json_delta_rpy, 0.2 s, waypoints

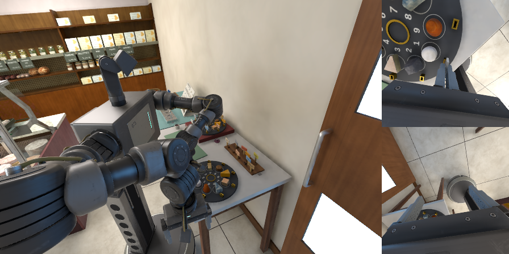R 410 -360 1141, 0 0 -100, -88 -47 0, 110. L 318 16 927, 0 0 -100, -51 -86 0, 4. Base. Camera 519 -637 1667, -21 84 -50, 98 19 -9

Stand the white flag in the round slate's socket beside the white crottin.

{"right": {"position": {"x": 0.0, "y": 1.1, "z": 0.5}, "rotation": {"roll": 0.1, "pitch": 0.0, "yaw": 0.1}}, "left": {"position": {"x": 0.2, "y": -0.4, "z": -1.9}, "rotation": {"roll": -0.1, "pitch": 0.2, "yaw": -0.7}, "grip": 0.15}, "base": {"forward": 0.1, "left": 0.0, "turn_left": 0.0}}
